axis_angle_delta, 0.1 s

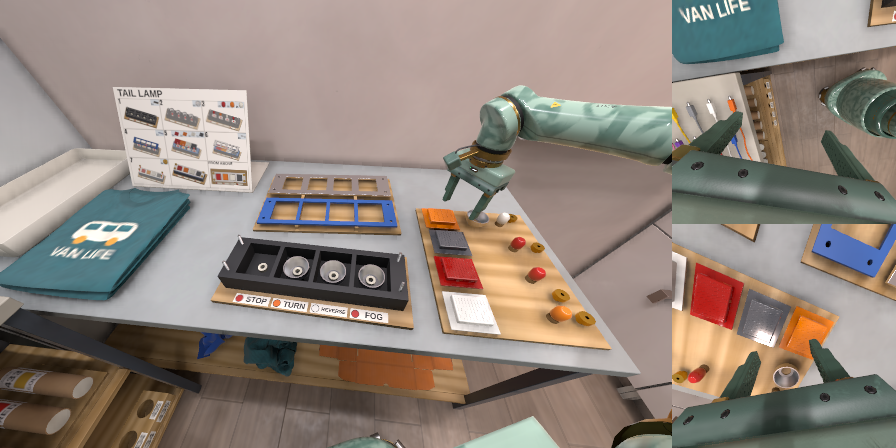R 532 -418 883, 0 1 -100, 96 27 0, 68. L 424 445 994, 0 0 -100, -66 -75 0, 110. Base. Head -14 46. Camera 204 -20 1242, 68 -17 -72, -25 -97 0

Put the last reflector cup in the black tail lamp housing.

right position: 0.6 -6.1 -0.5; rotation: -0.68 0.22 -0.70 0.7
left position: 0.0 0.0 0.0
base: 0.0 0.0 0.0
